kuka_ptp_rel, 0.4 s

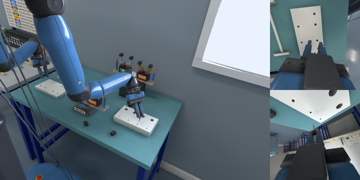R joints 15 7 84 -38 -100 -74, 393 -442 120, -32 -55 -77, 83 -56 5, 11. L joints 25 3 92 15 -108 -129, 400 304 103, -10 -32 -94, -96 29 0, 25. Torso joints 837. Base. Camera -327 -715 779, 77 34 -55, 46 -88 10

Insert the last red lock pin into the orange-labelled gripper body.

R: PTP_REL {A1 -7.56, A2 -7.41, A3 13.63, A4 7.52, A5 -6.86, A6 13.70}
R: GRIP(0.5)
L: PTP_REL {A1 -0.23, A2 0.12, A3 -0.18, A4 -0.04, A5 0.07, A6 0.22}
